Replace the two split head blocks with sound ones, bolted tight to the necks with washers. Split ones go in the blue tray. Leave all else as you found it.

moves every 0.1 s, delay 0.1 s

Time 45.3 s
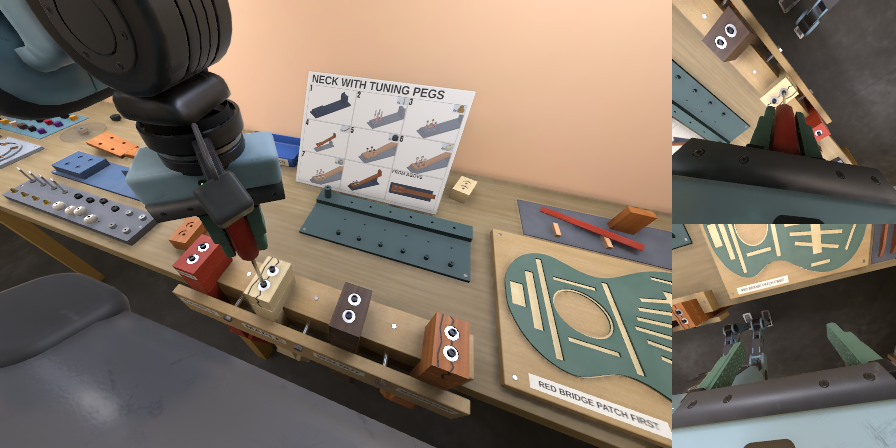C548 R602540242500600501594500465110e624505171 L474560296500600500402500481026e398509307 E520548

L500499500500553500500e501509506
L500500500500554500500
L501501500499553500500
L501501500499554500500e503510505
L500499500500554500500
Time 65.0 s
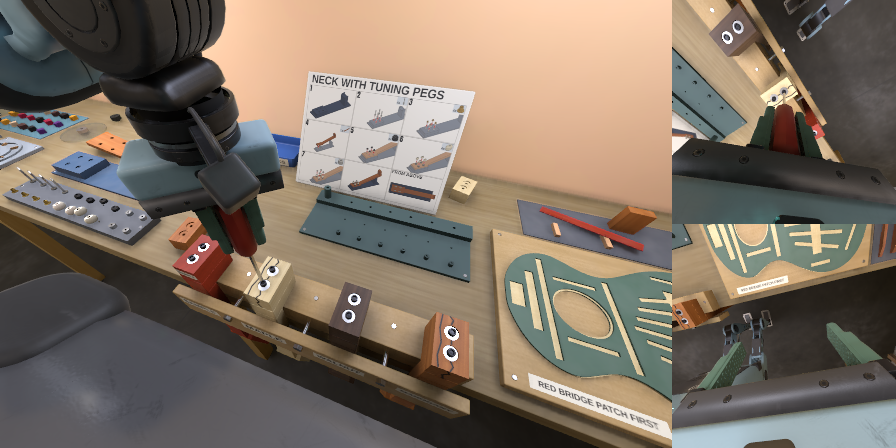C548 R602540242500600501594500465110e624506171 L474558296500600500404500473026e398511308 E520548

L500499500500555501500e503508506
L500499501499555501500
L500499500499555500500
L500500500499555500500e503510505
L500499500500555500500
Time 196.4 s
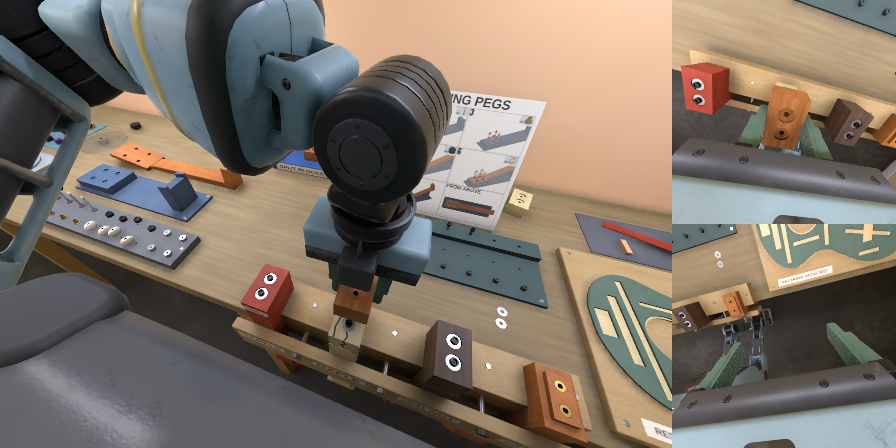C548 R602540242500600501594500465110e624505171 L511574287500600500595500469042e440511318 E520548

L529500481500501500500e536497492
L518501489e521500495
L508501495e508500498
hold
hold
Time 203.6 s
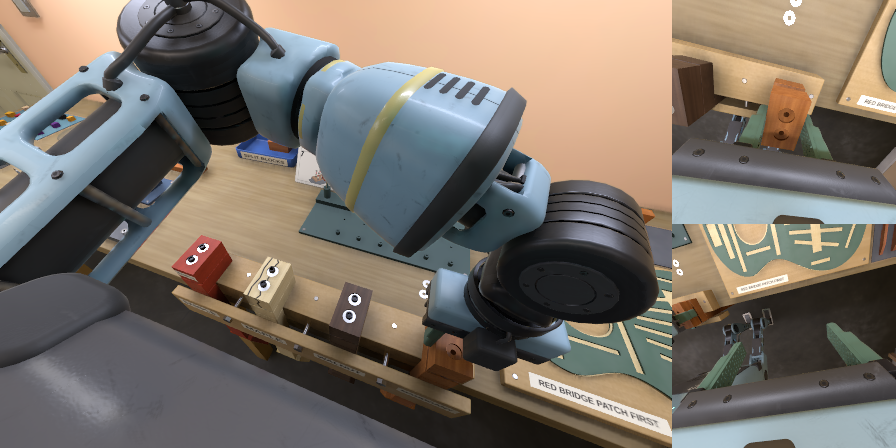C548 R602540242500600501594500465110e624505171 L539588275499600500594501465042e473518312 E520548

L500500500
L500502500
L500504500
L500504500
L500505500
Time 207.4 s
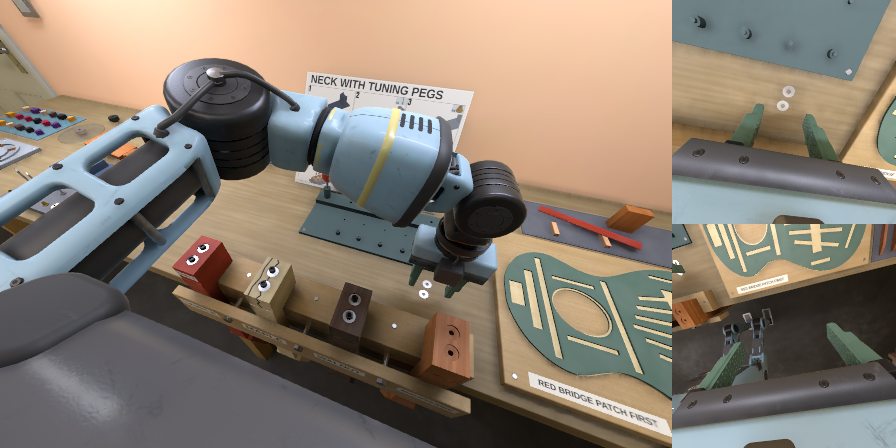C548 R602540242500600501594500465110e624505171 L545605305500600500592500462046e470532317 E520548

L499516501500509500500
L500516500500507500500
L500513500
L500507500
hold
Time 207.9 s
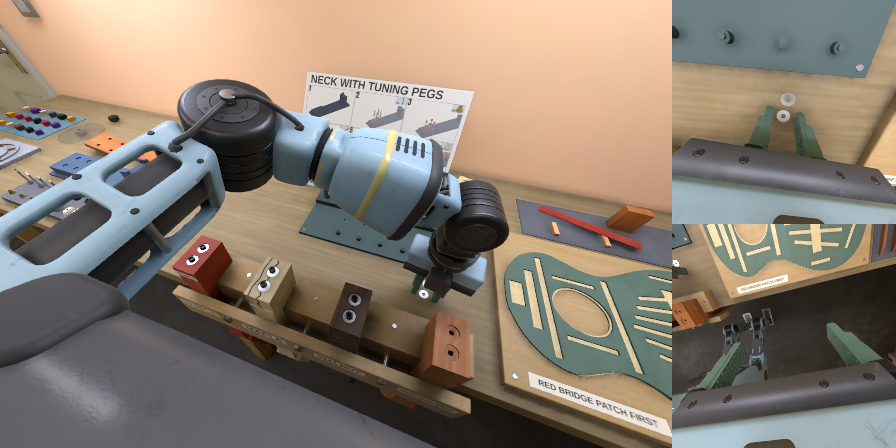C548 R602540242500600501594500465110e624505171 L545612305500600500588500452028e471537317 E520548

hold
hold
L500502500500500500472
hold
hold
hold
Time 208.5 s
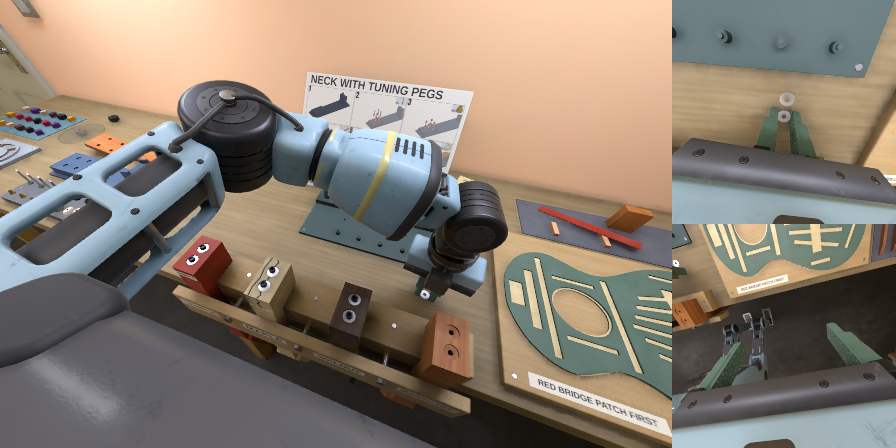C548 R602540242500600501594500465110e624505171 L545612305501600500588500452016e471537318 E520548

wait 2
L499495501
L499487501
L500472500e498482499
L500460499e497475498
L500453499e497474497
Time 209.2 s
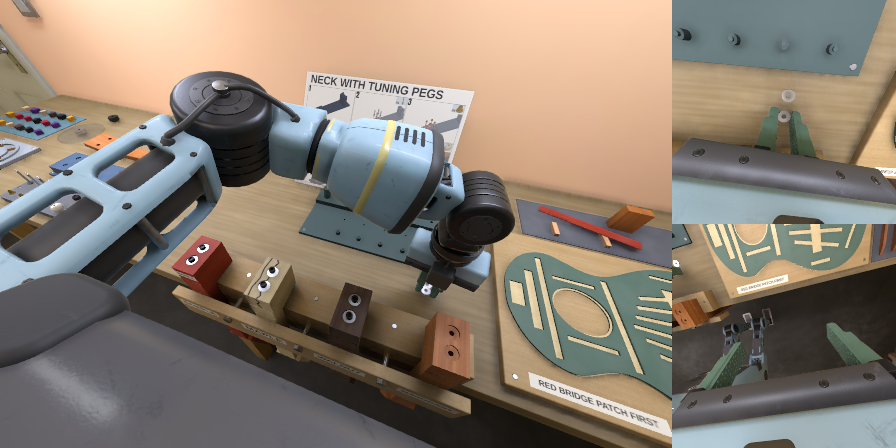C548 R602540242500600501594500465110e624505171 L544606305500600500588500452016e470533317 E520548

Re500499501 L500451498e496474496
L498453490500498500500e497475495
L496458479500496500500e498476494
L494470466500495501500e500479493
L493482458500494500500e504482492
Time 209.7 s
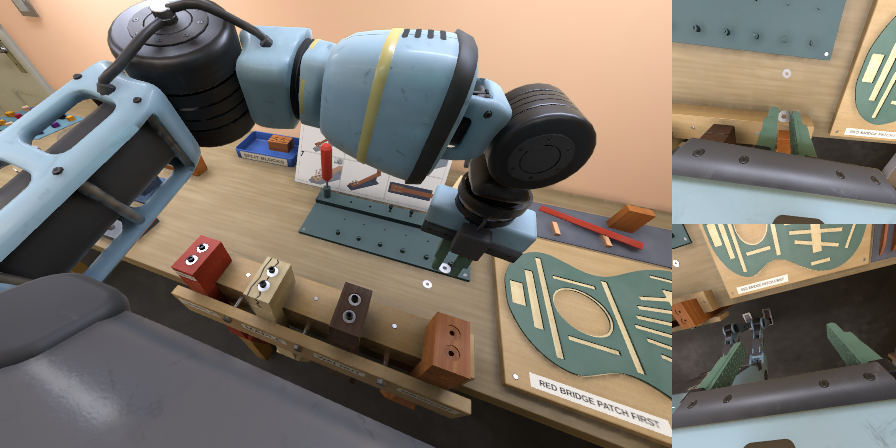C548 R602540242500600501594500465110e624505171 L543581300500600500589500455016e467519315 E520548

L493492455500493500500e506486492
L494496458500494500500e507489492
L495503471499496500500e506495495
L497507486499498500500
L499505496
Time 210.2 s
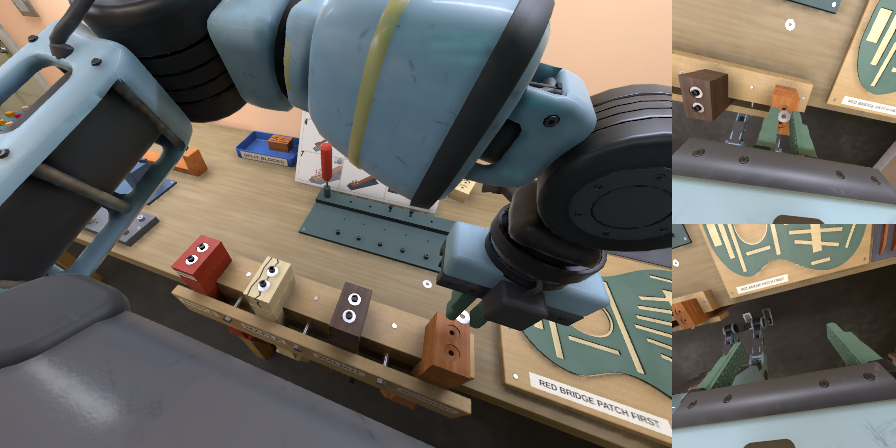C548 R602540242500600501594500465110e624505171 L540576279500600501594500465016e470512311 E520548

L500503499
hold
hold
L501504500
L501508500
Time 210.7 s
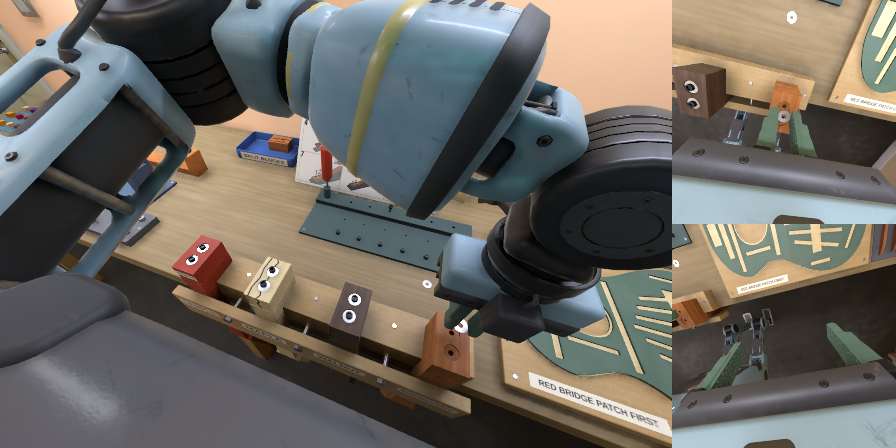C548 R602540242500600501594500465110e624505171 L540578278500600500594500465016e470513311 E520548

L501512501500499500500
L500513501
L500511500
L500507500
L500504500
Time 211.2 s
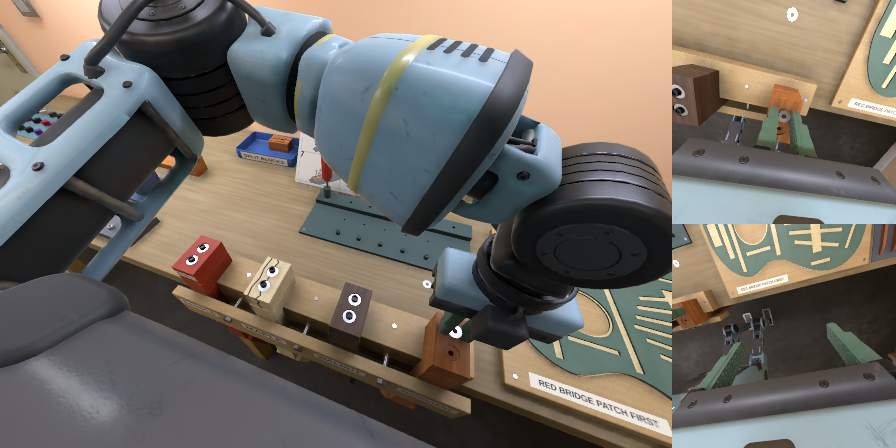C548 R602540242500600501594500465110e624505171 L540584278500600500594500466016e471516312 E520548

hold
hold
L500501500500500500510
L500501500500500500507
hold
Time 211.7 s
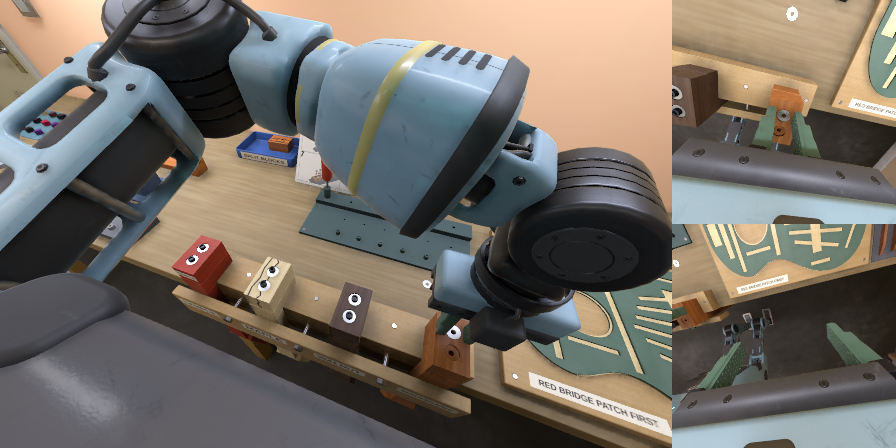C548 R602540242500600501594500465110e624505171 L540584278500600500594500466026e472516312 E520548

hold
hold
hold
L500494501500500501505
L501488504
L504485515
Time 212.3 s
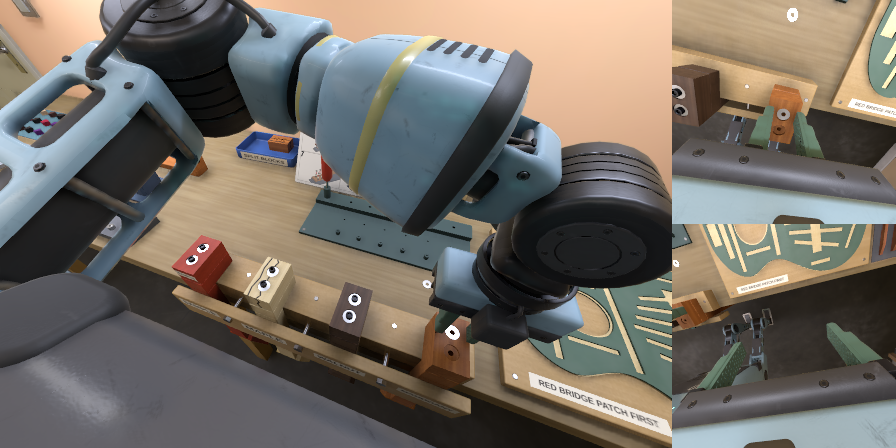C548 R602540242500600501594500465110e624505171 L540582278500600500594500466028e472516312 E520548

L506486529e493497502
L509491540e493500503
L510499545e496506504
L510508546e500513505
L509517543e502517505
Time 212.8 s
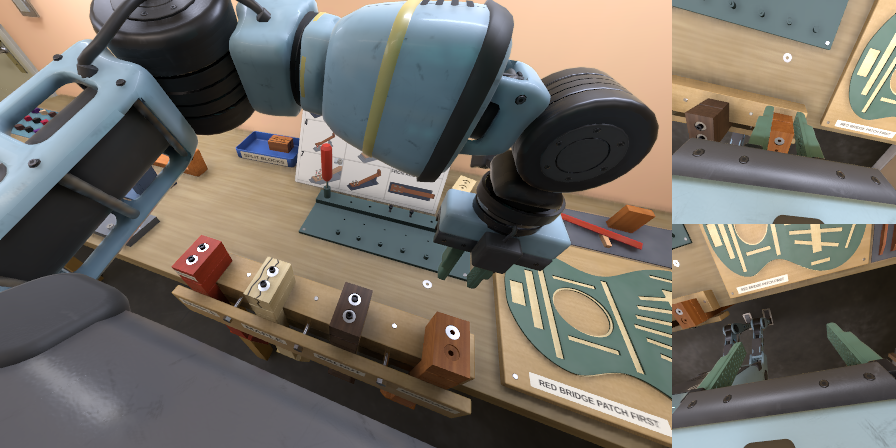C548 R602540242500600501594500465110e624505171 L545578297500600500594500466028e469516313 E520548

L507529533e504521505
L505539522e504523505
L503543512e503524504
L501541504e504522503
L501530500e504514501
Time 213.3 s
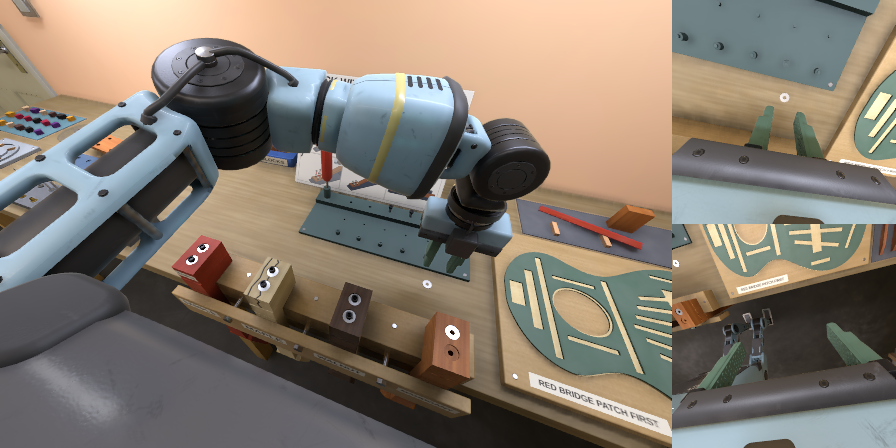C548 R602540242500600501594500465110e624505171 L547596310500600500594500466028e471528316 E520548

L500520499
L500508500
hold
hold
hold
L500504500
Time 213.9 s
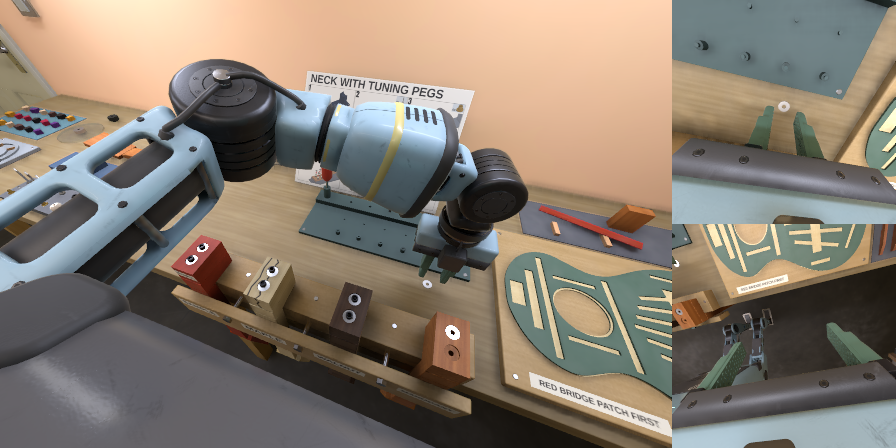C548 R602540242500600501594500465110e624505171 L547604310500600500594500466028e472532316 E520548

L500509499
L500515499
L500517500
L500515500
L500510500
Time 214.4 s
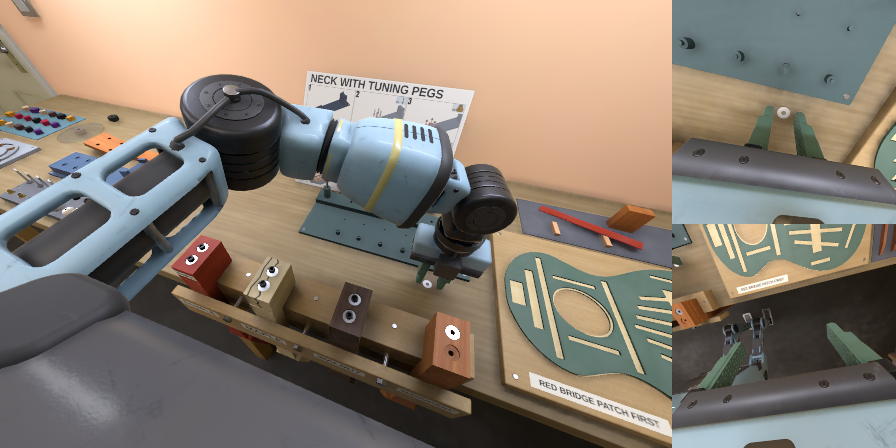C548 R602540242500600501594500465110e624505171 L547610310500600500594500466028e473535316 E520548

L500505500
hold
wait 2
L500502500500500500472
hold
hold
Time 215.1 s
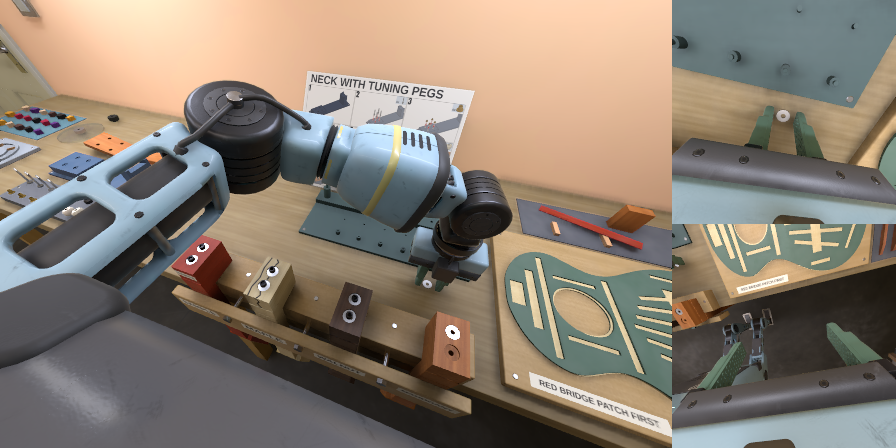C548 R602540242500600501594500465110e624505171 L547611310500600500594500466028e473537317 E520548

hold
hold
hold
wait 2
L499496500
L499487500
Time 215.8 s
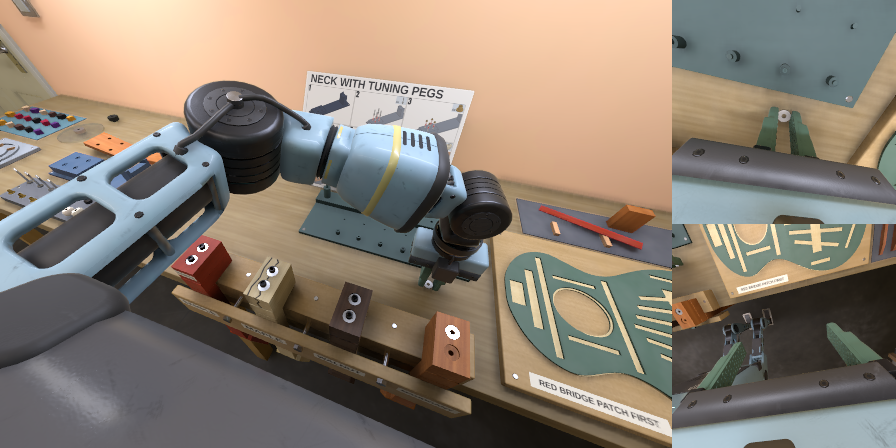C548 R602540242500600501594500465110e624505171 L547611310500600500594500466016e473537317 E520548

L500472501e498483499
L500461500e497476498
L499454497e496475498
L498453494e494475497
L496455485e495475496
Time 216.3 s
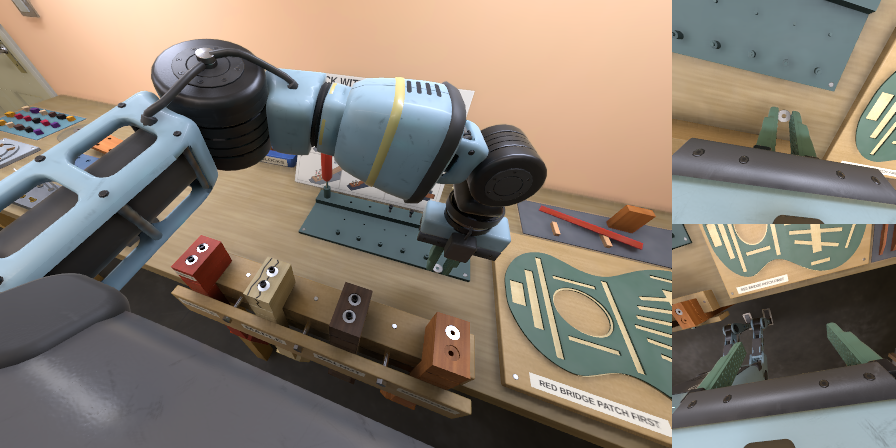C548 R602539242500600501594500465110e624505171 L547593309500600500594500466016e471527316 E520548

L495459475e496473494
L491472465e496479495
L490480458e498483495
L489489454e500487495
L489495453e503489494
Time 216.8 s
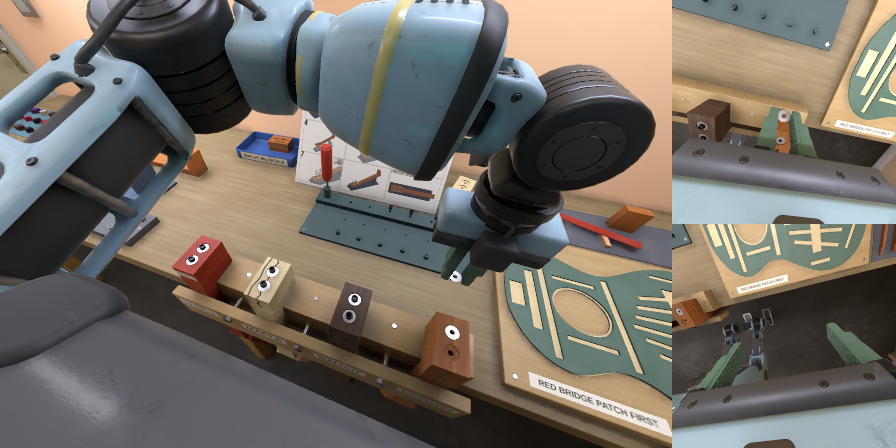C548 R602540242500600501594500465110e624505171 L543577292500600501594500466016e468516314 E520548

L489497454e505489493
L490498459e507490492
L493503473
L496508486
L499506496
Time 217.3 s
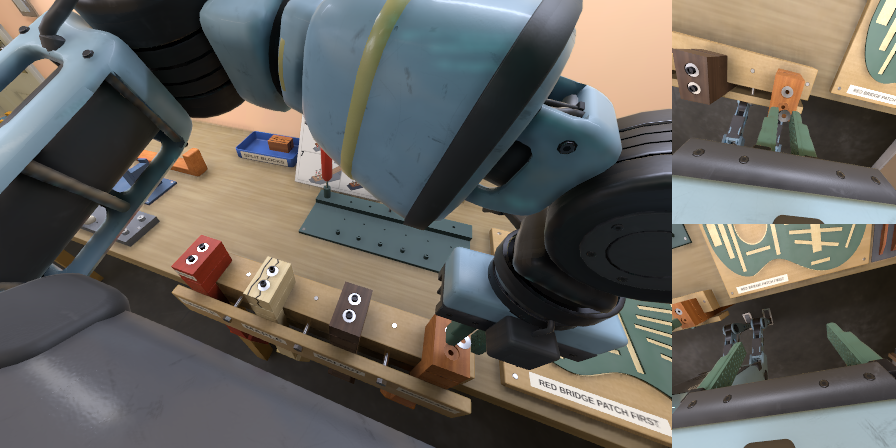C548 R602540242500600501594500465110e624505171 L538576272500600500594500466016e471510310 E520548

hold
hold
hold
L500504500
L500508500
L500512500
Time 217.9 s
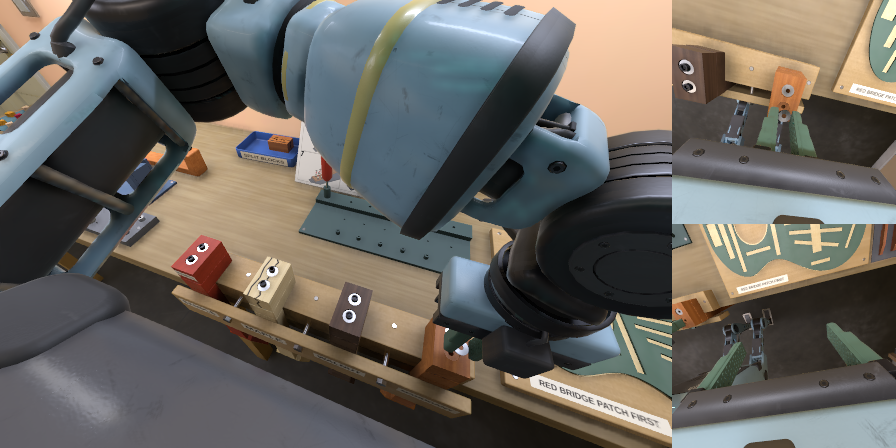C548 R602540242500600501594500465110e624505171 L538579272500600500594500466016e471511310 E520548

L500513501
L500511500
L500508500
hold
hold
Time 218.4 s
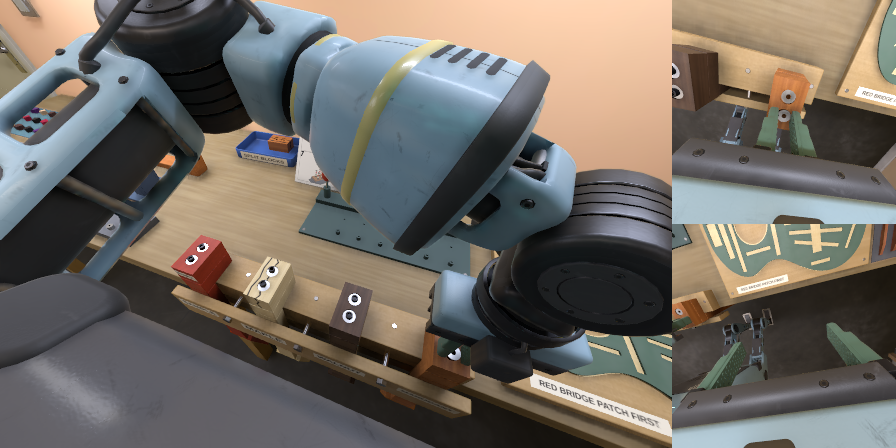C548 R602540242500600501594500465110e624505171 L538584272500600500594500466016e472514311 E520548

hold
hold
hold
L500501501
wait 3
L500501500500500500510
L500501500500500500507
hold
hold
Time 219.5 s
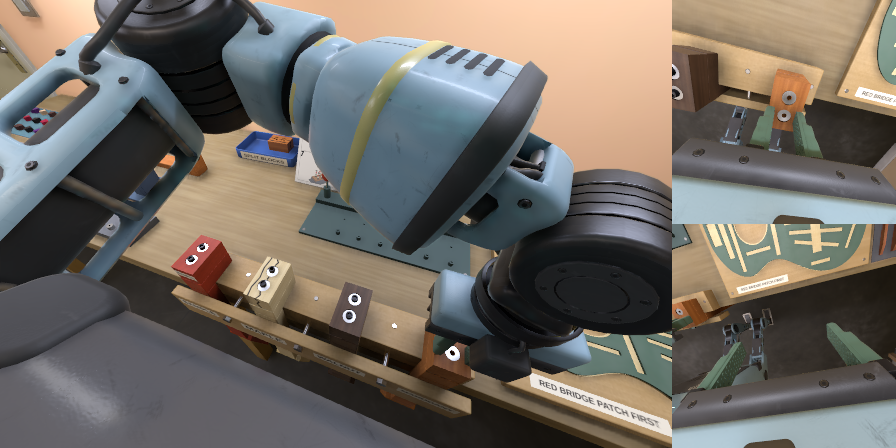C548 R602540242500600501594500465110e624505171 L538584272500600500594500466023e472514311 E520548

hold
hold
L499494500500501500492
L496488501500502500500
L486484507500507500500e484490503
L475485512500512500500
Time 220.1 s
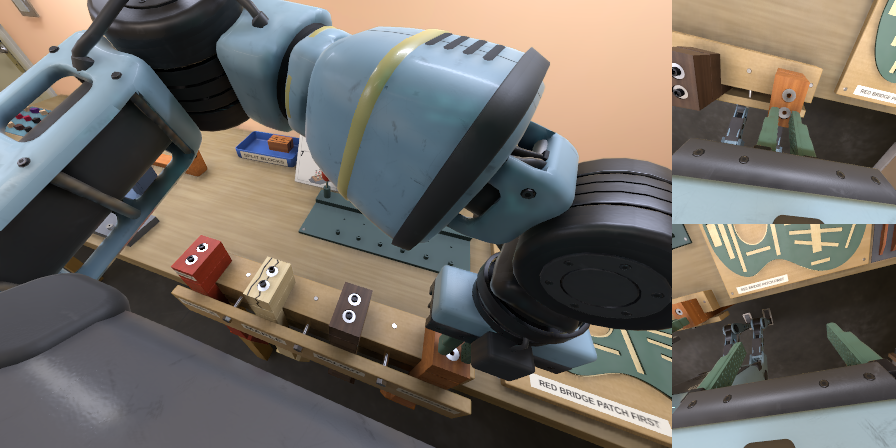C548 R602540242500600501594500465110e624505171 L537581272500600500593500464015e471513311 E520548

L468490515500516500500
L465496516500517501500
L465498517500518501500e463505512
L466498517500518500500e461505510
L465498516500518500500e460506508
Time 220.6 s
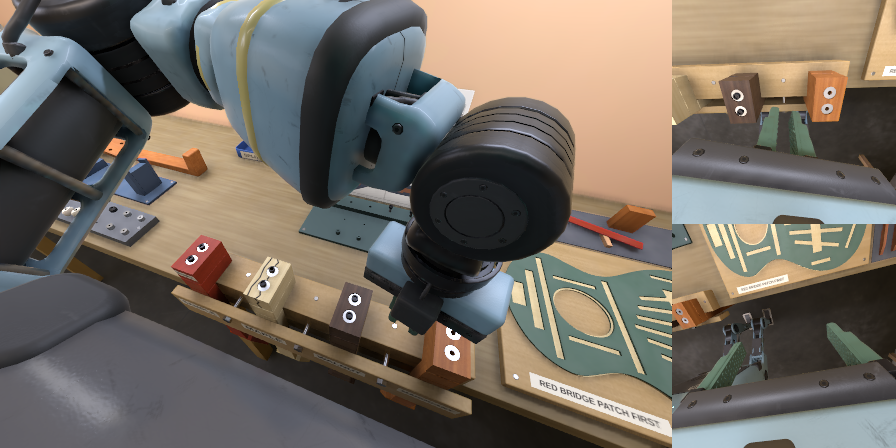C548 R602540242500600501594500465110e624505171 L521577280500600500579500439015e453513317 E520548

L464499516500518501500e459508507
L465498517500518501500e459507504
L465498517500518501500e458508502
L465499516499518501500e457510500
L465499516499518500500e456511497
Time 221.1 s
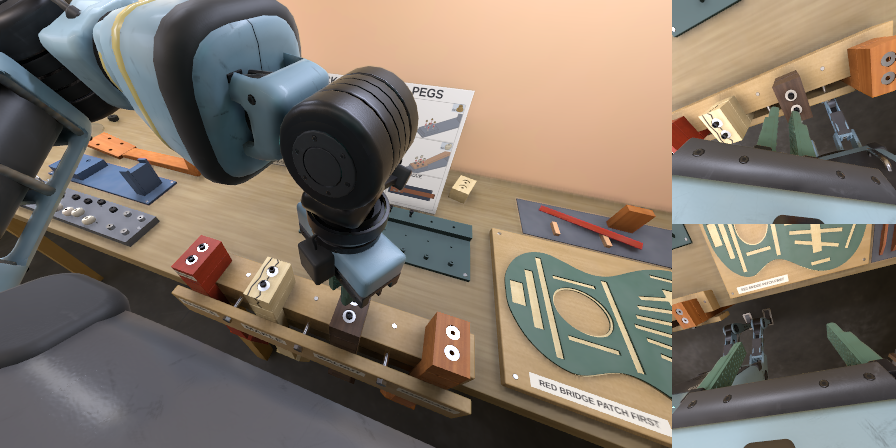C548 R602540242500600501594500465110e624505171 L502576289500600500555500416015e431517320 E520548

L465498516500517500500e457510494
L465498517500518501500e458510492
L467499516500517501500e461510490
L470500514500515500500
L479505509500511500500
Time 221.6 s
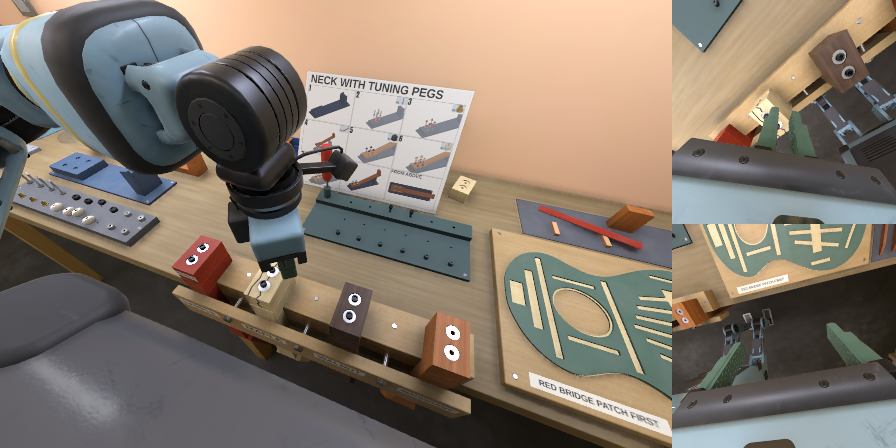C548 R602540242500600501594500465110e624505171 L483575298500600500524500403015e407523317 E520548

L490509504500506501500
L497507502
hold
hold
hold
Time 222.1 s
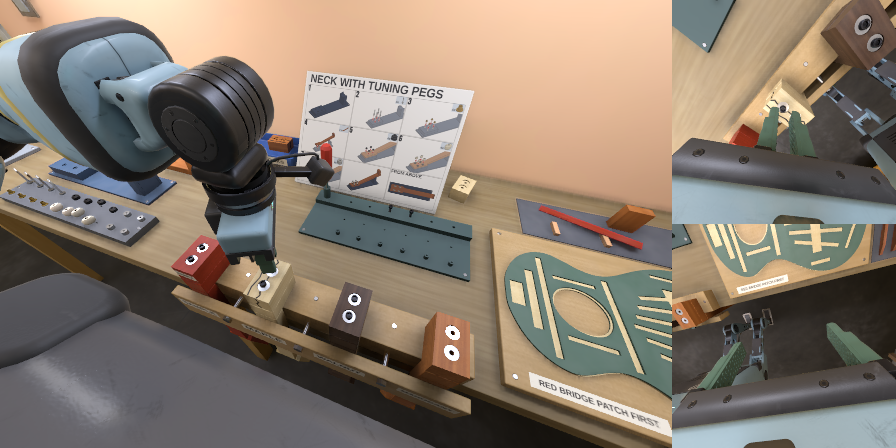C548 R602540242500600501594500465110e624505171 L477577301500600500514500401015e401527315 E520548

L500502500500502500500
L500504500500505500500
L500508500500509500500
L499510501500511500500
L499511501500508500500
L500510500
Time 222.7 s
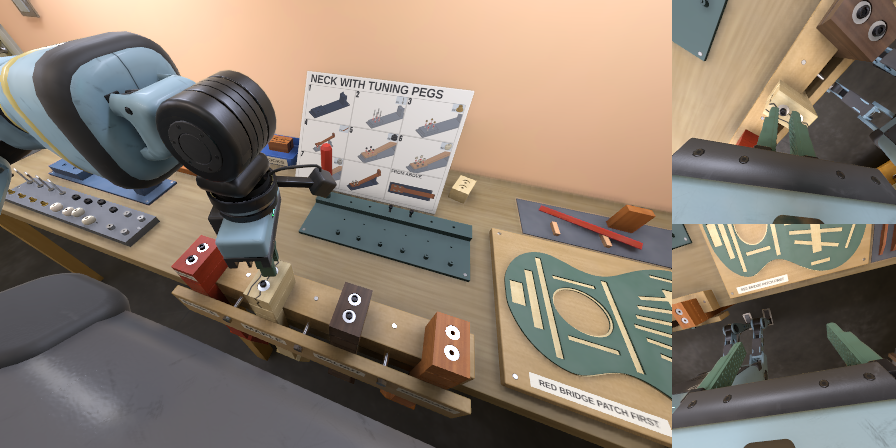C548 R602540242500600501594500465110e624505171 L476581301500600500502500400015e401529315 E520548

L500506500500501499500
hold
L500500500500500500500
hold
L500500500500500500484
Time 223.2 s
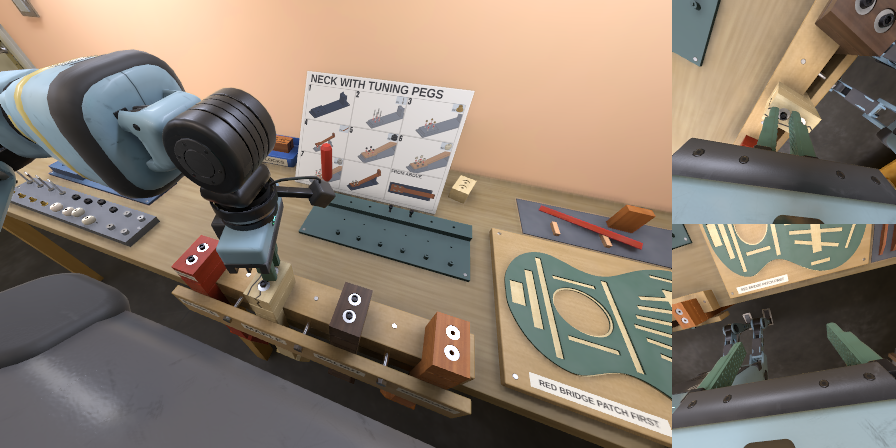C548 R602540242500600501594500465110e624505171 L476583301500600500499500400015e400531315 E520548

hold
hold
hold
hold
hold
L500500500500477500500e500496499
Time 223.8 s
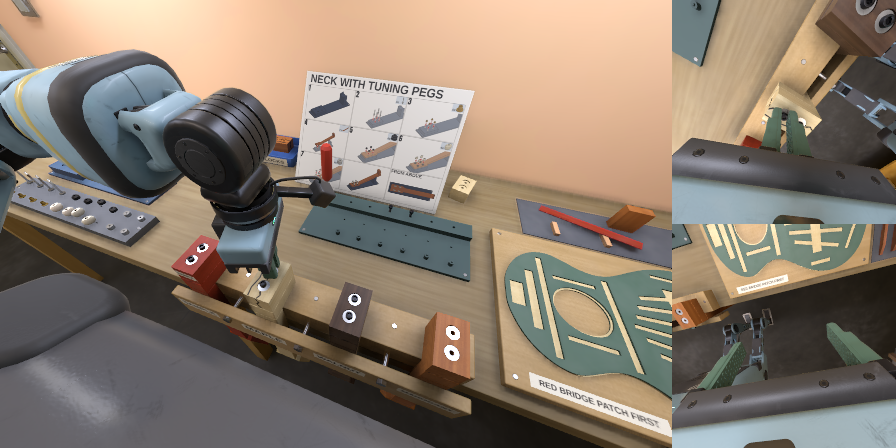C548 R602540242500600501594500465110e624505171 L476583301500600500499500400009e400531315 E520548

L500500500500454500500
L500500500500446500500e500492498
L500500500500445500500
L500500500501445500500
L500500500501445500500
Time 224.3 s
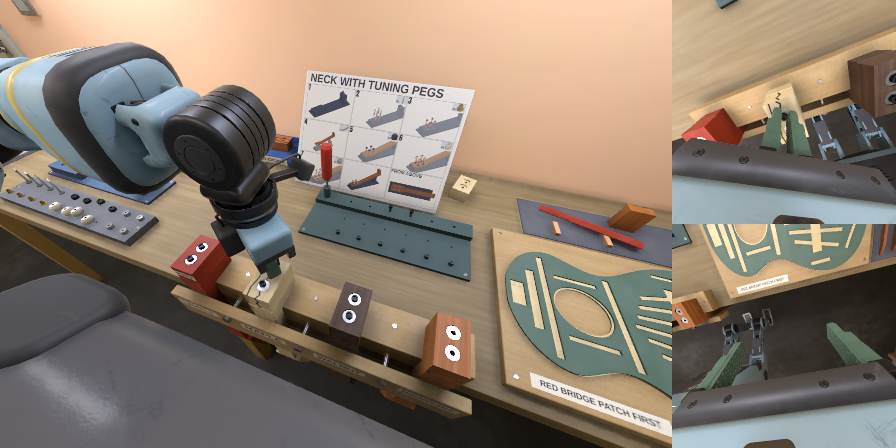C548 R602539242500600501594500465110e624505171 L476583301500600500567500425009e400527315 E520548

L500500500501445500500e501494499
L500500499500445500500
L500500499500445500500e500492498
L500500499500445500500
L501500499500444500500
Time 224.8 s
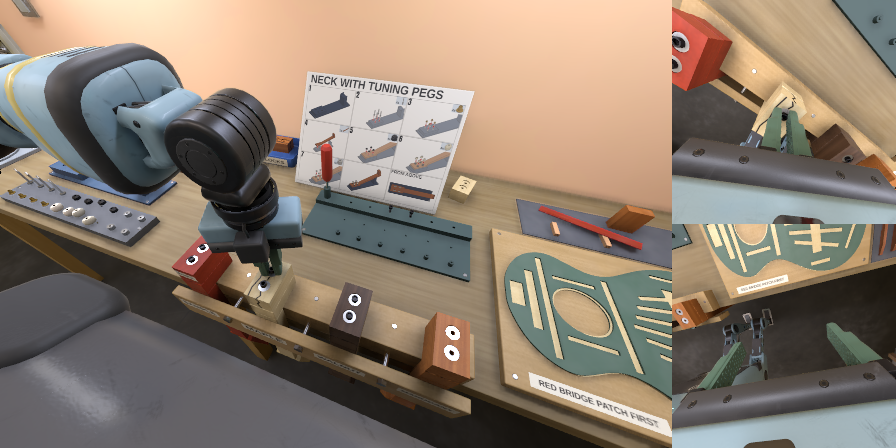C548 R602540242500600501594500465110e624505171 L476583302500600500598500519009e400525314 E520548

L501500499500445500500e501494499
L501500499500445500500
L501500499501445500500e501491498
L501500500501445500500
L501500500500445500500
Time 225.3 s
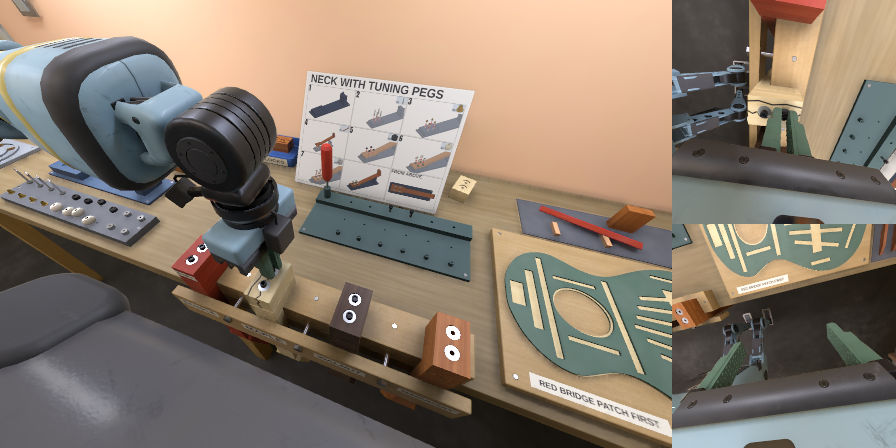C548 R602540242500600501594500465110e624505171 L476583301500600500534500594009e400522313 E520548

L501500500500445500500e500495499
L501500500501445500500
L501500500501445499500e500492497
L501500500501445499500
L500500500500445500500
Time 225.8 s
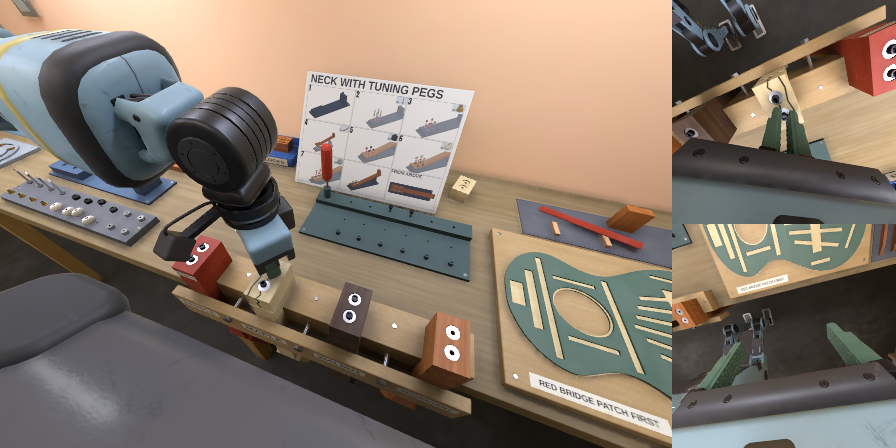C548 R602540242500600501594500465110e624505171 L476583302500600500437500577009e401518312 E520548

L500500500500445500500e501491497
L501500500501445500500
L500500500501445500500
L500500500500445500500e500493497
L500500500500445500500
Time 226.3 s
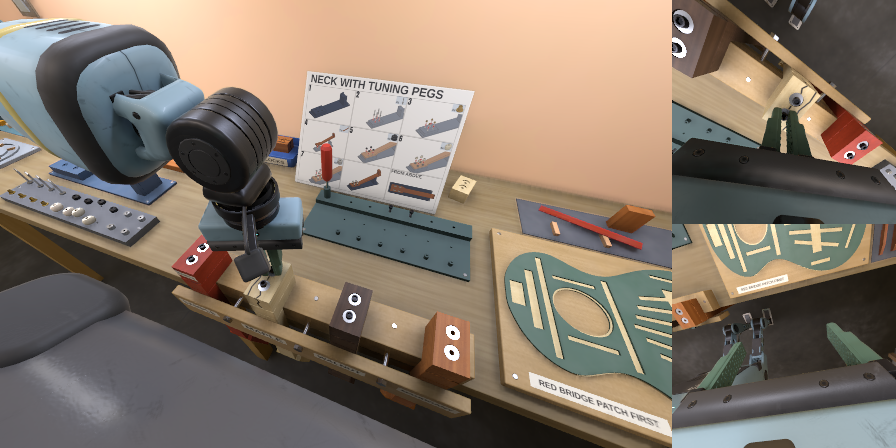C548 R602540242500600501594500465110e624505171 L476583302500600500401500486009e401515311 E520548

L500500500501445500500
L500499500501449500500e501491497
L500498500501468500500
L501497500500488500500
hold
